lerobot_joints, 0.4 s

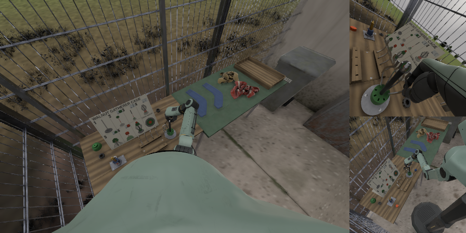R joints 18 24 67 43 -89 -86, 633 -27 130, 4 10 -99, 36 92 11, 0, tips 20 46 148, 23 63 150, 8 54 76, -14 52 67. Torso joints 831. Base. Camera 101 -7 979, 55 -6 -83, -10 -99 0
{"j1.pos": 18.3, "j2.pos": 24.4, "j3.pos": 67.5, "j4.pos": 43.2, "j5.pos": -89.1, "j6.pos": -86.5, "grip.pos": 0, "thumb_x.pos": 20.1, "thumb_y.pos": 46.4, "thumb_z.pos": 148.3, "index_x.pos": 22.9, "index_y.pos": 63.5, "index_z.pos": 150.4, "middle_x.pos": 8.2, "middle_y.pos": 53.8, "middle_z.pos": 75.8, "ring_x.pos": -13.8, "ring_y.pos": 51.6, "ring_z.pos": 67.3, "t1.pos": 830.6, "forward.pos": 0.0, "left.pos": 0.0, "turn_left.pos": 0.0}

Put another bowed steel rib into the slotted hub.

{"j1.pos": 16.0, "j2.pos": 31.4, "j3.pos": 56.0, "j4.pos": 42.5, "j5.pos": -95.8, "j6.pos": -99.8, "grip.pos": 0, "thumb_x.pos": 23.4, "thumb_y.pos": 61.5, "thumb_z.pos": 143.2, "index_x.pos": 25.0, "index_y.pos": 48.4, "index_z.pos": 144.6, "middle_x.pos": 8.3, "middle_y.pos": 53.0, "middle_z.pos": 76.5, "ring_x.pos": -13.7, "ring_y.pos": 50.7, "ring_z.pos": 67.8, "t1.pos": 830.6, "forward.pos": 0.0, "left.pos": 0.0, "turn_left.pos": 0.0}
